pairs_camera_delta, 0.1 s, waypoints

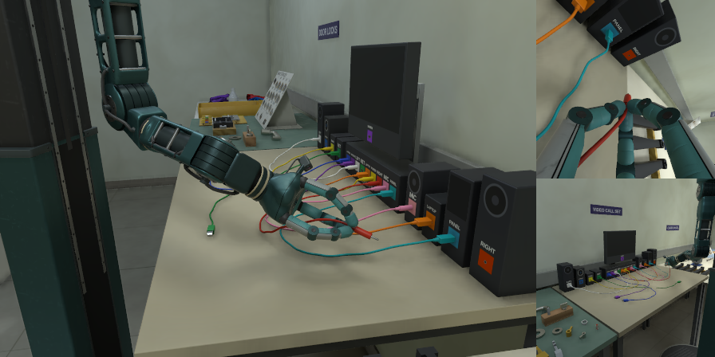R 129 79 651, 87 41 -29, -21 -22 -95, 2, tips 0 -9 153, 10 5 154, -6 4 152. Base. Camera 1210, -3 -95 -30

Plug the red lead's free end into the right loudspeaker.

position x=-2 y=-1 z=+1 rotation rx=+0.0 ry=+0.0 rz=-0.1 grip=-2 thumb thumb_x=+0 thumb_y=+5 thumb_z=-3 index index_x=-8 index_y=-5 index_z=-4 middle middle_x=+2 middle_y=-1 middle_z=-2 | base forward=+54 left=+0 turn_left=+0.0
